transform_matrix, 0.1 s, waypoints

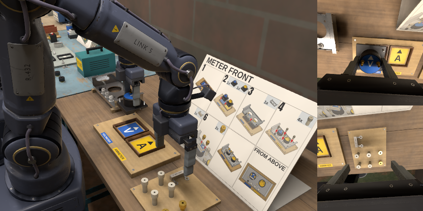R 335 -318 149, 0 0 -100, 0 -100 0, 110. L 403 32 124, 1 0 -100, -2 -100 0, 57. Base. Camera 15 -777 595, 45 74 -49, 85 -52 0
right matrix: 1.000 -0.001 -0.001 0.335 -0.001 -1.000 0.001 -0.318 -0.001 -0.001 -1.000 0.149; gripper: 0.110
left matrix: 1.000 -0.018 0.006 0.403 -0.018 -1.000 0.002 0.032 0.006 -0.002 -1.000 0.124; gripper: 0.057
base: 0.000 0.000 0.000

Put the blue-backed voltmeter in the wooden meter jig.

right matrix: 1.000 -0.002 0.000 0.335 -0.002 -1.000 0.000 -0.318 0.000 0.000 -1.000 0.149
left matrix: 1.000 -0.007 0.005 0.381 -0.007 -1.000 -0.002 0.012 0.005 0.002 -1.000 0.096; gripper: 0.047
base: 0.000 0.000 -0.001
